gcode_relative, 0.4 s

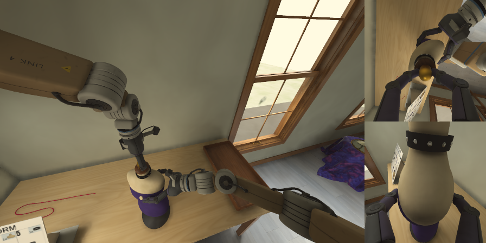R 372 129 319, 17 90 -40, 98 -18 0, 97, tips 0 -61 146, 0 53 147. L 376 150 461, 0 0 -100, -83 -55 0, 20, tips 0 19 145, 0 -17 146. Base. Camera 104 0 843, 81 0 -58, 0 -100 0

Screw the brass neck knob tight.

T1 G91 G1 X0.0 Y0.0 Z0.0 A0.0 B0.0 C0.0 S82.6
T2 G91 G1 X-0.1 Y-0.5 Z0.1 A0.0 B0.0 C1.7 S21.0
T2 M100 (thumb) 0.0 16.9 5.8
T2 M100 (index) 0.0 -23.7 8.9
